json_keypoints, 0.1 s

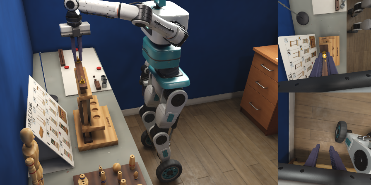R 20 -341 467, 0 0 -100, 0 100 0, 36. L 578 279 1169, 0 0 -100, -100 -8 -1, 14. Base. Camera 651 1476 1728, -26 -80 -54, -96 29 3
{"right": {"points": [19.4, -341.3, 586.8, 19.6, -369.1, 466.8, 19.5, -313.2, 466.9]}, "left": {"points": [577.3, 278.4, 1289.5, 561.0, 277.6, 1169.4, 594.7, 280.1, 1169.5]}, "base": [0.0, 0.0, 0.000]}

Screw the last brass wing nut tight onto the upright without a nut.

{"right": {"points": [19.5, -341.2, 587.0, 19.7, -369.0, 466.9, 19.6, -313.1, 467.0]}, "left": {"points": [577.5, 278.7, 1287.7, 568.4, 282.4, 1167.7, 587.1, 275.1, 1167.7]}}
